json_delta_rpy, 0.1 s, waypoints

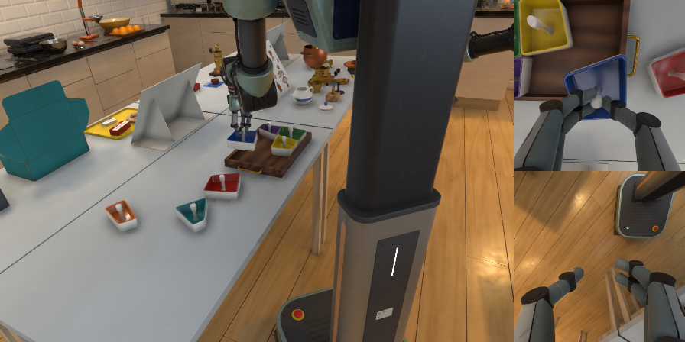R 208 -359 172, 0 0 -100, -7 100 0, 44, tips 0 -31 145, 12 30 147, -12 30 146. L 512 193 142, 2 -2 -100, -71 70 -3, 6, tips 0 11 144, 12 -12 146, -12 -13 146. Base. Camera -641 412 686, 83 -19 -53, -26 -96 -7

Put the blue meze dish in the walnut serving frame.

{"right": {"position": {"x": 0.1, "y": 0.8, "z": 0.5}, "grip": 0.36, "thumb": {"thumb_x": 0.0, "thumb_y": 0.2, "thumb_z": -0.1}, "index": {"index_x": 0.0, "index_y": 1.2, "index_z": -0.2}, "middle": {"middle_x": 0.0, "middle_y": 1.2, "middle_z": -0.1}}, "left": {"position": {"x": 1.5, "y": -5.4, "z": -21.8}, "rotation": {"roll": 0.1, "pitch": 0.0, "yaw": -5.4}, "grip": 0.00, "thumb": {"thumb_x": 0.0, "thumb_y": -15.1, "thumb_z": -8.0}, "index": {"index_x": 0.0, "index_y": 12.0, "index_z": -5.0}, "middle": {"middle_x": 0.0, "middle_y": 14.0, "middle_z": -6.0}}, "base": {"forward": -0.9, "left": -0.3, "turn_left": 0.0}}
